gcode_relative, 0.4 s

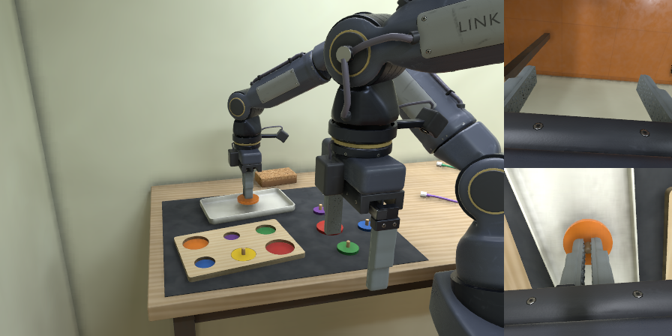R 386 -627 848, 0 0 -100, 0 100 0, 7. L 371 -72 1012, 0 0 -100, 0 100 0, 110. Camera 572 325 1273, -19 -92 -35, -98 21 -1

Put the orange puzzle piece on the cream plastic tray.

T1 G91 G1 X-0.7 Y-0.4 Z-15.4 A0.0 B0.0 C0.0 S0.0
